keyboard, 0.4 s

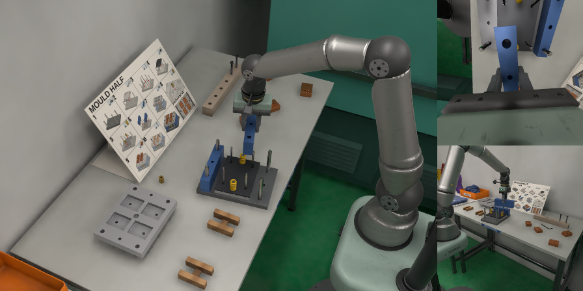R 97 956 1011, 0 100 1, -99 0 13, 30. Base. Camera 1991, 0 72 70, 100 0 0

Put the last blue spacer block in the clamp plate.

> d38 r4 s88 e8 x11
